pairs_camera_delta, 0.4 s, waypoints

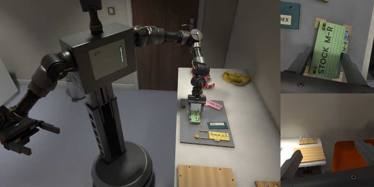R -316 151 628, 93 22 -28, -34 34 -87, 110. L 361 131 1269, -3 98 21, -98 -6 18, 64. Base. Camera 1778, -7 -80 -60

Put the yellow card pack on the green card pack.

R: position x=+0 y=+0 z=+0 | L: position x=+0 y=-25 z=-23 rotation rx=-0.2 ry=-1.4 rz=-1.0
